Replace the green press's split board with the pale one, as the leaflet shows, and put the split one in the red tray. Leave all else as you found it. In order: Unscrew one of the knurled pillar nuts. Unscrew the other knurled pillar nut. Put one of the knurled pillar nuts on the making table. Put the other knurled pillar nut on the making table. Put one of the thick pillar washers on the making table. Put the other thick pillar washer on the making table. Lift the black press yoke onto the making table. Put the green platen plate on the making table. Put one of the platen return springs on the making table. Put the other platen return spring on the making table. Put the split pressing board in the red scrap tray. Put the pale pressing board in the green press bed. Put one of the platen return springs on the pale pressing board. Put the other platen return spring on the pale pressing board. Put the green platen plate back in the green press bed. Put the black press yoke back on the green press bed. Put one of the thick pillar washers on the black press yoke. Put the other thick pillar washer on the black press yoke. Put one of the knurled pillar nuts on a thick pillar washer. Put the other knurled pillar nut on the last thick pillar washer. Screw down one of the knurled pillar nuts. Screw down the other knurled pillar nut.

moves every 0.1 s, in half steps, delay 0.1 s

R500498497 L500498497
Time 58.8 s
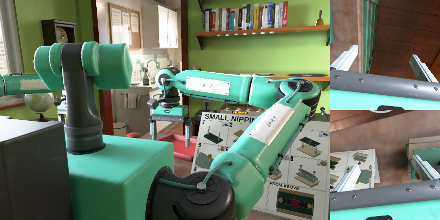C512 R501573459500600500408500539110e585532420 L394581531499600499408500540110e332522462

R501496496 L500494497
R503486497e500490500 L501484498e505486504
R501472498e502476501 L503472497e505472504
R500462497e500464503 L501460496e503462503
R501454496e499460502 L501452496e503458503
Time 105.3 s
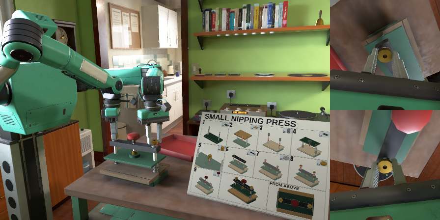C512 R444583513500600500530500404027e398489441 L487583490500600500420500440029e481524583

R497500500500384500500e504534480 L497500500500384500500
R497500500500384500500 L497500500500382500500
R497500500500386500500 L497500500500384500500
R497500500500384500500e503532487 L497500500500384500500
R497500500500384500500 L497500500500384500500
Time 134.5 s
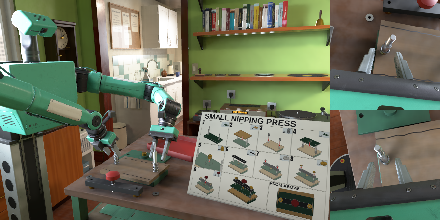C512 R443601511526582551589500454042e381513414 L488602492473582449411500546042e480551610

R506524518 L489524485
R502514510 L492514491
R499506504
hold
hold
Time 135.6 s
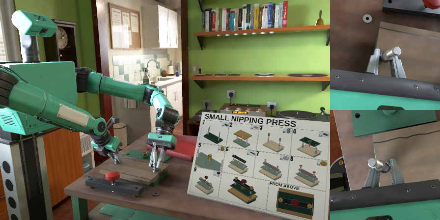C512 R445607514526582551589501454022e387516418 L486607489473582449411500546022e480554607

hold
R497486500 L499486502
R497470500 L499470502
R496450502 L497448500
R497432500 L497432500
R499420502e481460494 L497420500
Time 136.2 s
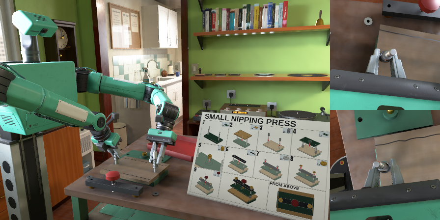C512 R445601514526582551589501454022e385512417 L486601489473582449411500546022e480551607

R499416502 L497414500
R499414502 L497416500
R497416500 L499416502
R490428499 L506424500
R482450500 L516448503
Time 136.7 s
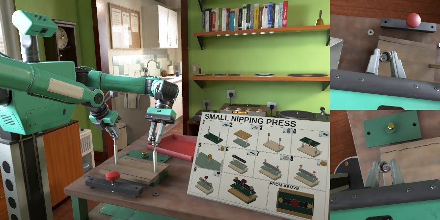C512 R445578514526582551589500454022e379501415 L486579489473582449411500546022e482541608

R469492499e484490491 L531490503
R457538497e491504492 L546534505
R457574497e502520494 L547574506
R459594496 L546596505
R457600497 L546604505e494542482
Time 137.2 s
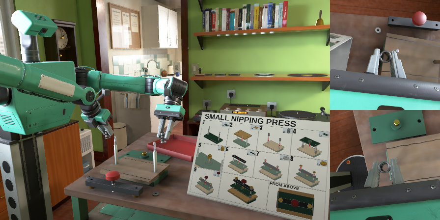C512 R437581514526582551589500454022e375500413 L496581490473582449412499547022e482542606

R457598497 L543600505
R463588497 L534588506
R470578498e506568490 L524578505
R482564500e508556497 L514562502
R490552499e505544497 L504550501
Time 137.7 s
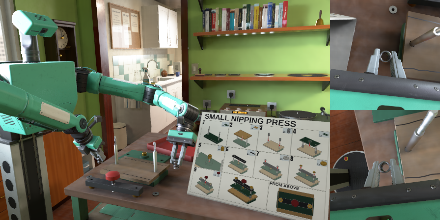C512 R427606513526582551589501454022e378516411 L507608491473582449412500547022e480553602

R494536500e506534502 L499534502
R497520500e503516500 L499518502
R499508502e505508504 L497506500
Re505500504
hold
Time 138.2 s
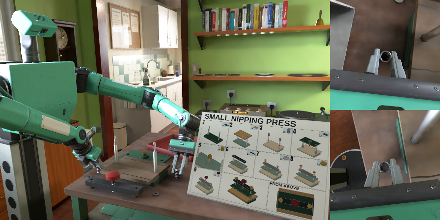C512 R426615513526582551589500454022e379524411 L508616491473582449411500546022e479558601

hold
R499498502 L499498502
hold
hold
hold
R497500500500500500520 L497498500500500500520
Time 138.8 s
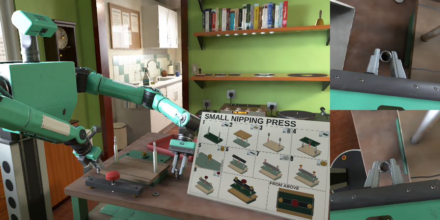C512 R426615513526582551589501454022e379524411 L508616491473582449411500547022e479557601

hold
hold
hold
R499496502
R499486502 L499488502
R497474503 L497474503
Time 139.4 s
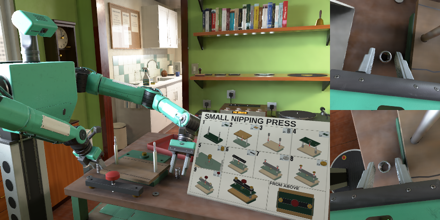C512 R426615513526582551589501454042e379523411 L508616491473582449411500547042e479557601

R497452503 L494450500
R502430504e496438507 L491428498
R512420513e502426513 L478420489
R526424522e513434525 L460422479
R533448526e522458527 L453446472
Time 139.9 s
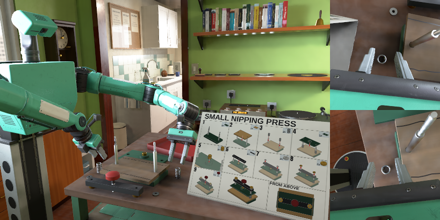C512 R428601514526582551589501454042e378511412 L506602490473582449411500546042e481551602

R533478526500500497460e529486528 L451478471500500500460
R523504520501500498460 L463506479500500500460
R511520509500500500466 L481520489500500500462
R500518503 L493518496
hold
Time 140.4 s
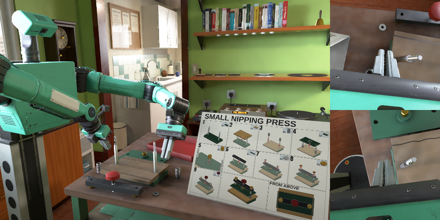C512 R435596519526582551589500454000e384507418 L496597484473582449411500546000e481549600

R496500502
hold
hold
hold
R498512499 L496510502
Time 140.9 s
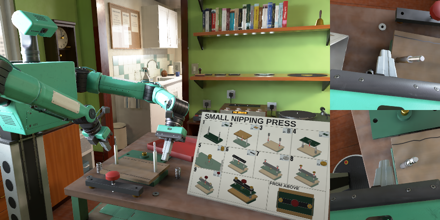C512 R435597519526582551589500454000e384508418 L496598484473582449411500546000e481549600

R498528499 L496526502
R498544499 L496542502
R498554499e515542505 L494552500
R500550497 L493548502
R503538497 L492536503
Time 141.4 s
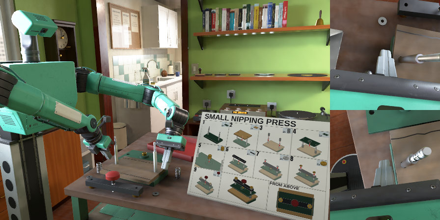C512 R436608519526582551589500454000e386515418 L495609484473582449411500546000e480554600

R507522495 L486520507
R511508494 L482510508
R514502493 L482500508
R514500493 L484498510
R512498492e506488508 L482498508
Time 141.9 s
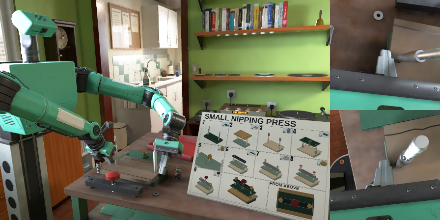C512 R438612517526582551589501454000e388519418 L493613486474582449411501546000e479557602

R515498492 L481500507
L481500507
hold
hold
R515490489 L481490507
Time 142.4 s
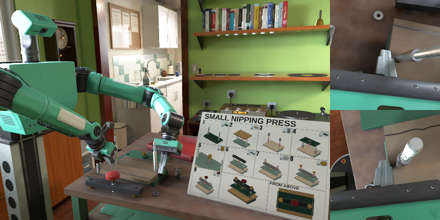C512 R438612517524582552589502455000e388517419 L492613486476582448411502545000e479556603

R515478489 L481478507
R516456490 L481462507
R516438490 L481448507
R518430489e483452496 L479436509
R518424489e478452494 L479430509
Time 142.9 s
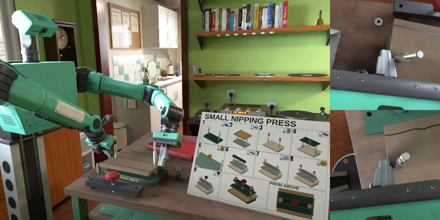C512 R438603517524582552589503455000e387512418 L492603486476582448411503545000e480553604

R519422490e475458492 L479430509
R520422489e474464491 L479430509
R520422489e474466491 L479428509
R520422489e474470491 L477430509
R520426489e475472492 L475434507
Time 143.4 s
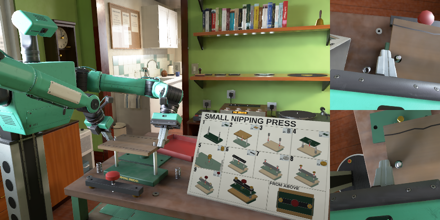C512 R438582517523583551590503456000e380500417 L493582486477582448410503544000e482542605

R522432487e478476494 L475440505
R522446487e481484491 L474456506
R520464486e487490494 L474472506
R522478487e491494495
Re494496498 L475496505
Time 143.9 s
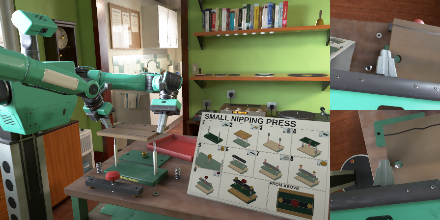C512 R438572517522583552590503456000e376496416 L492572486477582448410503544000e483537605

hold
hold
hold
B499503499
B498507497
B496513496
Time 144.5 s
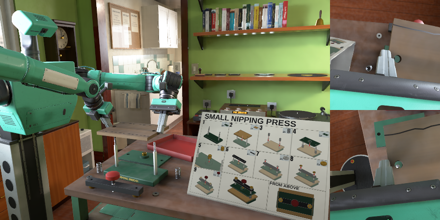C512 R438572517522583552590503456000e376496417 L492572486477582448410503544000e483537606

B494518494
B493523492
B492528491
B490533489
B489538487
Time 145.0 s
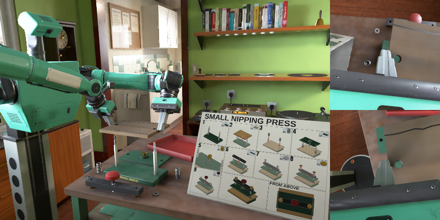C512 R440572526524582551589503454000e375496426 L493572493476582448411503546000e487537613

B488542485
B487546484
B485550483
B484553481
B484556480
